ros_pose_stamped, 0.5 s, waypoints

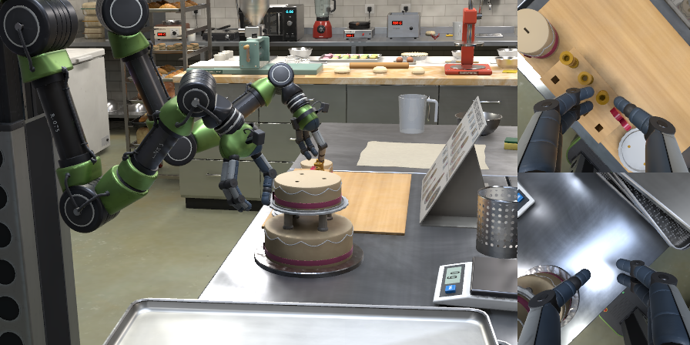R 519 -251 210, 26 -22 -94, -65 -76 0, 36, tips 0 -27 145, 12 26 147, -12 26 146. L 539 450 131, 21 25 -94, 68 -73 -4, 28, tips 0 23 145, 12 -22 147, -12 -22 147. Base. Camera 849 -1681 656, -21 94 -26, 98 21 -2
right_pose: {position: {x: 0.5195, y: -0.2506, z: 0.2095}, orientation: {x: 0.925, y: -0.338, z: 0.163, w: 0.059}}
right_gripper: {position: 0.0361}
right_thumb: {thumb_x: 0.0000, thumb_y: -0.0271, thumb_z: 0.1455}
right_index: {index_x: 0.0115, index_y: 0.0260, index_z: 0.1469}
right_middle: {middle_x: -0.0115, middle_y: 0.0262, middle_z: 0.1464}
left_pose: {position: {x: 0.5395, y: 0.4501, z: 0.1315}, orientation: {x: -0.919, y: -0.357, z: -0.147, w: 0.079}}
left_gripper: {position: 0.0278}
left_thumb: {thumb_x: 0.0000, thumb_y: 0.0229, thumb_z: 0.1453}
left_index: {index_x: 0.0115, index_y: -0.0219, index_z: 0.1466}
left_middle: {middle_x: -0.0115, middle_y: -0.0221, middle_z: 0.1467}
base: {forward: 0.0000, left: 0.0000, turn_left: 0.000}

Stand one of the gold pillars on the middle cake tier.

right_pose: {position: {x: 0.5195, y: -0.2505, z: 0.2095}, orientation: {x: 0.926, y: -0.336, z: 0.163, w: 0.058}}
right_gripper: {position: 0.0365}
right_thumb: {thumb_x: 0.0000, thumb_y: -0.0273, thumb_z: 0.1455}
right_index: {index_x: 0.0115, index_y: 0.0263, index_z: 0.1470}
right_middle: {middle_x: -0.0115, middle_y: 0.0262, middle_z: 0.1468}
left_pose: {position: {x: 0.5378, y: 0.4483, z: 0.1002}, orientation: {x: -0.919, y: -0.358, z: -0.147, w: 0.079}}
left_gripper: {position: 0.0270}
left_thumb: {thumb_x: 0.0000, thumb_y: 0.0227, thumb_z: 0.1454}
left_index: {index_x: 0.0115, index_y: -0.0223, index_z: 0.1467}
left_middle: {middle_x: -0.0115, middle_y: -0.0225, middle_z: 0.1468}
base: {forward: -0.0001, left: -0.0003, turn_left: 0.000}
